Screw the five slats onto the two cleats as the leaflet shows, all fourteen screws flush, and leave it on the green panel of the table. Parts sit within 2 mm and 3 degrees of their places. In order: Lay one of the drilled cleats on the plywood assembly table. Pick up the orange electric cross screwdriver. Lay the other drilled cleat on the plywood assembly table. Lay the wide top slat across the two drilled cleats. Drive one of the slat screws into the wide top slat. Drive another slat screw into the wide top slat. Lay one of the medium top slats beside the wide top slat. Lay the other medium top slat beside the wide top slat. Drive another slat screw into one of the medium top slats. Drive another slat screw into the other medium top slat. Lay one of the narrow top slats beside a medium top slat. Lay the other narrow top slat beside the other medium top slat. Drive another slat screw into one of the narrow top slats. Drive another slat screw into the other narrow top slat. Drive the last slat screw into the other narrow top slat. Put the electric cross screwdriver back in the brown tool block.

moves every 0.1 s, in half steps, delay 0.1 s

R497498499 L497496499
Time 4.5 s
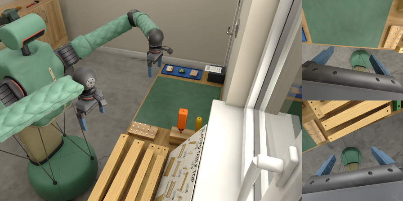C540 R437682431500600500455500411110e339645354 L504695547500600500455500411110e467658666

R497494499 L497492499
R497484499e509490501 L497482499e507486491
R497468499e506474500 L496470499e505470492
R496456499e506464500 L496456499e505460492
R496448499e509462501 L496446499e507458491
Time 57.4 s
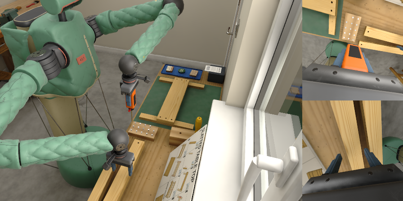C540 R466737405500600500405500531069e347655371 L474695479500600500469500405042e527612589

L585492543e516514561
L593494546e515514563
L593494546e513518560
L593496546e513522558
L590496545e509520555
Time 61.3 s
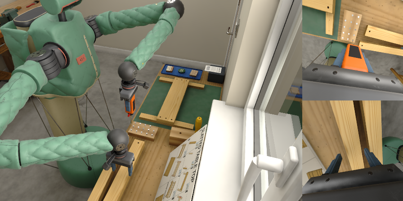C540 R466737405500600500405500531069e347655371 L472705478500600500469500405042e528617586

L499494503
hold
hold
hold
hold
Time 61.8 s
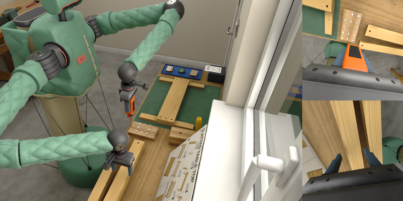C540 R466737405500600500405500531069e347655371 L471706477500600500469500405042e528617586

hold
hold
L499496503
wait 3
L497506503
L495514502
L495518502
L497514503
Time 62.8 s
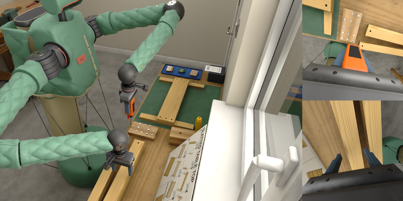C540 R466737405500600500405500531069e347655371 L471708477500600500469499405042e528618585

L499510503
L499508503
L499506503
L499506503
hold
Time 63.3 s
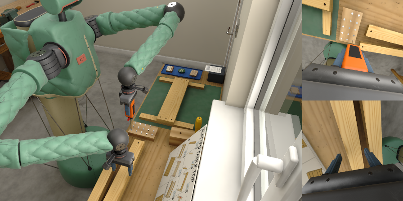C540 R466737405500600500405500531069e347655371 L471711477500600499469499405042e529620584

hold
L499498503
L499492503
L499484503
L499474503
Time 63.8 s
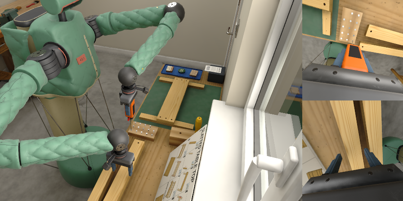C540 R466737405500600500405500531069e347655371 L471711477500600500469500405042e529620584

L497466503e495484498
L497460503e495484498
L499454503e496484500
L502452504
L508448508
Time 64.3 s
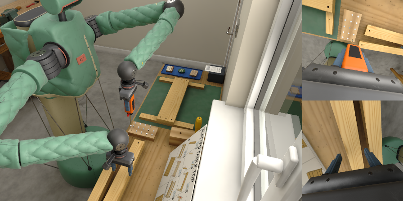C540 R466737405500600500405500531069e347655371 L471702477500600500469500405042e528615586

L518452512
L543462523
L567478533
L585490543e516514561
L593496546e513516560
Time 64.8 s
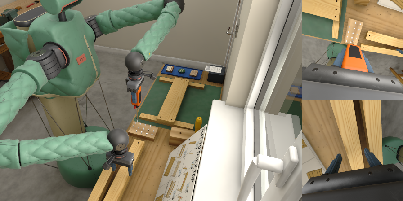C540 R466737405500600500405500531069e347655371 L482694482500600500469499405042e529613596

L593496546e512516562
L590496545e511518559
L593494546
L590494545
L579498539
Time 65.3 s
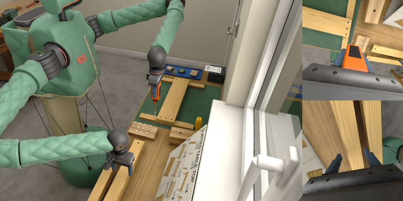C540 R466737405500600500405500531069e347655371 L507694494499600499469499405042e532615615

L567502533
L544510524
L524516515
L510510507e502508490
hold
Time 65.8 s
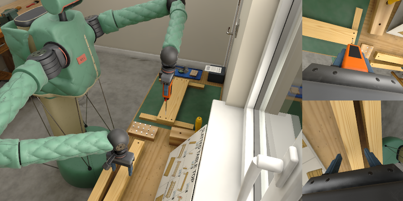C540 R466737405500600500405500531069e346655371 L520697500500600500469500405042e534620624

hold
L497496503
hold
hold
L501508502
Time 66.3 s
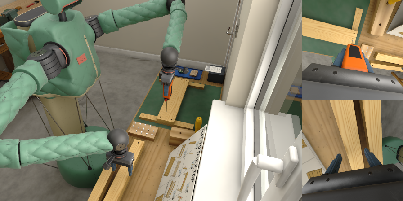C540 R466737405500600500405500531069e347655371 L520698500500600500469500405042e533619624

L502522499
L502526499
L501522502
L499518503
L497516503
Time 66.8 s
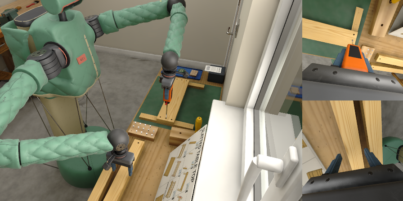C540 R466737405500600500405500531069e347655371 L521704500500600500469500405042e534623623

L495512502
L495510502
L497508503
L499508503
L502504504
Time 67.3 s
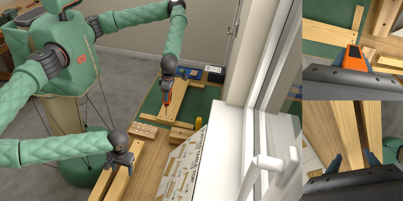C540 R466737405500600500405500531069e347655371 L520708500500600500469500405042e535625623

L503504503
hold
hold
hold
hold
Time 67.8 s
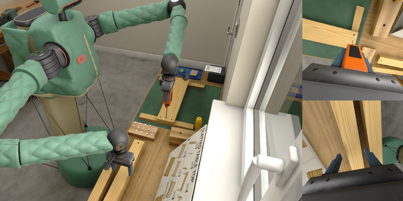C540 R466737405500600500405500531069e347655371 L521708500500600500469500405042e535626623

hold
hold
hold
hold
hold
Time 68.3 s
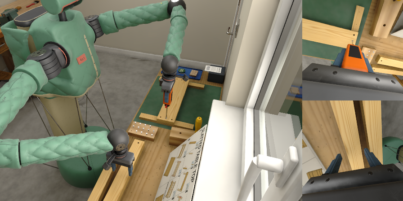C540 R466737405500600500405500531069e347655371 L521708500500600500469499405042e535626623

L499502503
L499508503
L499512503
L499516503
hold
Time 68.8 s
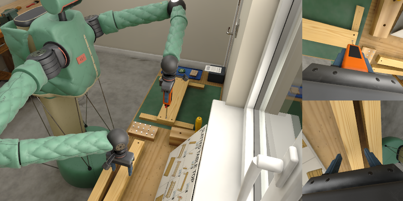C540 R466737405500600500405501531069e347655371 L521708500500600499469499405042e535626623

L499518503
hold
hold
hold
hold
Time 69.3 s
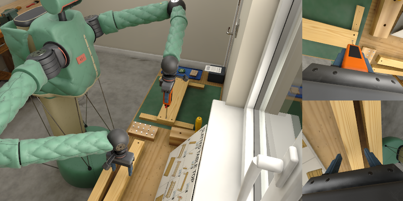C540 R466737405500600500405500531069e347655371 L521709500499600500470500405042e535627622

hold
L497516503
hold
L499516503
hold
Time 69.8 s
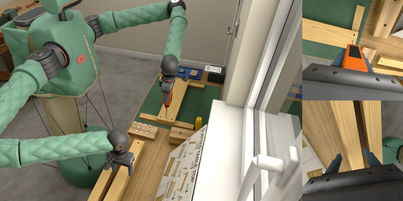C540 R466737405500600500405500531069e347655371 L521709500500600500470500405042e535627622

L499516503
hold
hold
L497516503
hold
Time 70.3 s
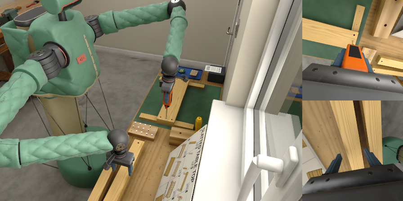C540 R466737405500600500405500531069e347655371 L521710499499600500470500405042e535627622

hold
L499516503
hold
hold
L499516503
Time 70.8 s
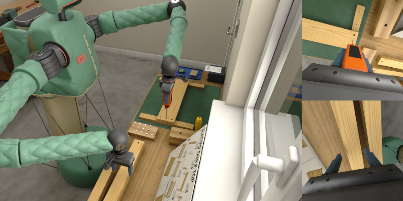C540 R466737405500600500405500531069e347655371 L521710500499600500470500405042e535627622

hold
L497516503
hold
hold
L499516503
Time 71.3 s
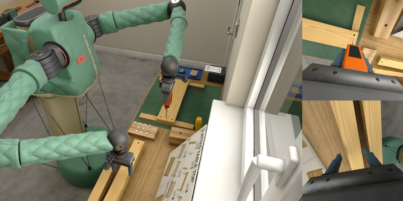C540 R466737405500600500405500531069e347655371 L521711500500600500470500405042e535627622

hold
L499516503
hold
hold
hold
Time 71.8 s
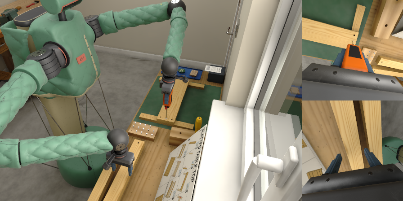C540 R466737405500600500405500531069e347655371 L521711500499600500471500404042e536628622

L497500503
L497484503
L499466503
L496454502
L482450499
L464454494e495478478
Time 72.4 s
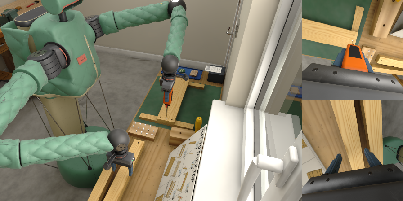C540 R466737404500600500405500531069e347655371 L521706499500600500469500405042e535626623

L437470482e495480459
L413486473e496488443
L398496469e496492432
L391496467
L389496466
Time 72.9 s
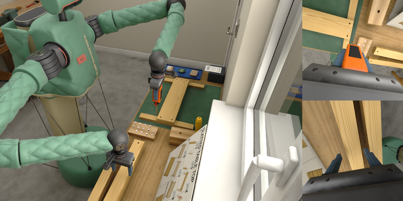C540 R466737404500600500405500531069e347655371 L504700494500600500469500405042e533620615

L391496467
L402500471
L420506479e488498433
L448516486e493508450
L471524493e498516466
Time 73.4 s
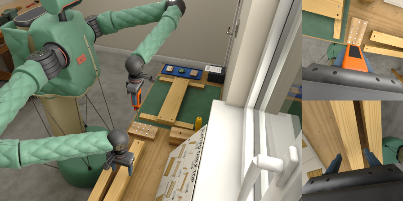C540 R466737405500600500405500531069e347655371 L478702486500600500469500405042e531617597

L489518500e503522481
Le501514488
hold
hold
hold
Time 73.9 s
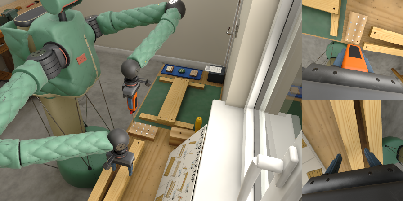C540 R466737405500600500405500531069e347655371 L474705485500600500469500405042e531619593

L499496503
L499498503
L499508503
L499518503
L499520503
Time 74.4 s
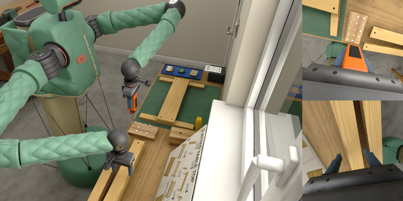C540 R466737405500600500405500531069e347655371 L474706484500600500469500405042e531619593

L497516503
L497510503
L499508503
L499506503
L499508503
